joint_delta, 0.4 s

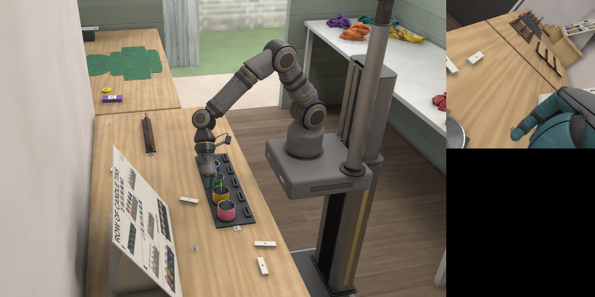R joints -13 24 -1 106 58 49 -109, 451 214 121, 1 11 -99, 15 98 11, 6, tips 13 26 105, 13 53 106, 5 36 63. Torso joints 587. Base. Camera 659 1312 971, -19 -83 -53, -98 21 1

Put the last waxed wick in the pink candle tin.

R363728466118375572708501t500500500i500500499m500500500 B500500500
